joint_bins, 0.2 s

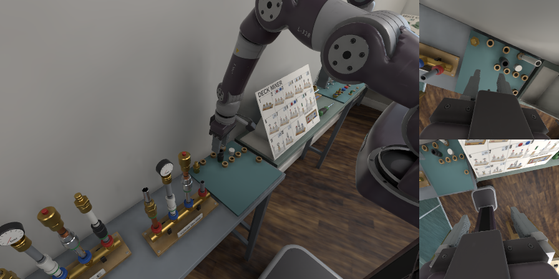R joints -14 -2 24 122 0 35 14, 327 -125 383, 0 0 -100, 0 -100 0, 94. L joints -6 71 -8 96 -9 15 26, 520 149 143, 11 3 -99, 20 -98 0, 40. Torso joints 942. Base. Camera 124 585 677, 54 -53 -65, -69 -72 1

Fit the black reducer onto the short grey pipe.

128 128 128 128 128 128 128 255 119 145 126 105 136 135 107 108 128 128 128 128
